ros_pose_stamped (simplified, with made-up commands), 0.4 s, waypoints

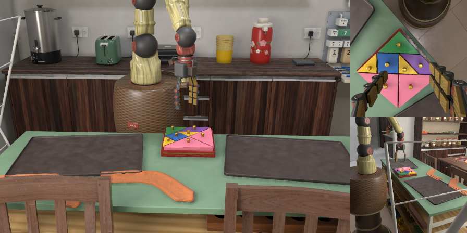R 329 327 170, 0 1 -100, -93 37 0, 85. Base. Camera 1719 811 675, -87 -33 -36, -36 93 0
pose: {position: {x: 0.3295, y: 0.3274, z: 0.1705}, orientation: {x: -0.561, y: 0.828, z: 0.003, w: 0.001}}
gripper: {position: 0.0852}
base: {forward: 0.0000, left: 0.0000, turn_left: 0.000}

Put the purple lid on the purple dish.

pose: {position: {x: 0.3552, y: 0.3006, z: 0.2034}, orientation: {x: -0.561, y: 0.828, z: -0.001, w: -0.003}}
gripper: {position: 0.1320}
